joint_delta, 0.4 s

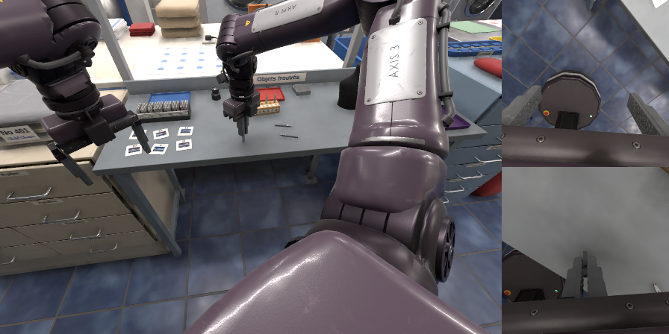R joints -32 134 14 92 -61 35 117, 490 -435 901, 0 0 -100, 4 -100 0, 5. L joints 131 -14 -118 61 -78 53 160, 505 -90 1012, 0 0 -100, 0 -100 0, 110. Torso joints 608. Camera 110 -61 1317, 46 -49 -74, -73 -68 0

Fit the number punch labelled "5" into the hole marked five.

R527519487470475539387495 L499500500500501499501500 T501
